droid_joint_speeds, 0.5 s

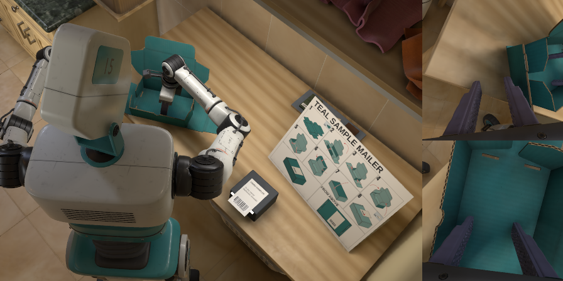R joints 52 17 -58 77 57 -89 -37, 516 -66 17, 2 17 -98, 99 -11 0, 63. L joints 43 24 -26 58 75 -85 -2, 570 161 30, 5 -66 -75, -16 -75 64, 38. Torso joints 395. Base. Camera -418 -261 1430, 49 1 -87, 6 -100 2

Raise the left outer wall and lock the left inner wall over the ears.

[0.00, 0.00, 0.00, 0.01, 0.00, 0.00, 0.01, 0.50, -0.03, -0.04, -0.03, 0.37, -0.06, -0.04, 0.36, 0.70, 0.000, 0.000, 0.000, -0.002]
